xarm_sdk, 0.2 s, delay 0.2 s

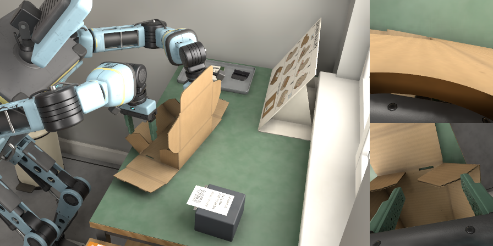R 457 73 95, 14 -3 -99, -97 18 -14, 78. L 593 274 82, 25 -8 -97, -20 -98 3, 0. Base. Camera 980 -960 1046, -27 74 -62, 93 36 2
right.set_servo_cartesian([457.4, 72.8, 95.2, -171.9, -0.1, -100.4])
right.set_gripper_position(606)
left.set_servo_cartesian([592.8, 273.6, 82.4, 178.4, -14.8, -11.1])
left.set_gripper_position(0)
base.move(0.0, 0.0, 0.0)

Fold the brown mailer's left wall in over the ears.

right.set_servo_cartesian([509.5, 63.1, 86.1, -177.4, 0.0, -100.5])
right.set_gripper_position(604)
left.set_servo_cartesian([594.3, 273.9, 76.3, 178.4, -14.7, -11.1])
base.move(-0.1, -0.1, 0.0)
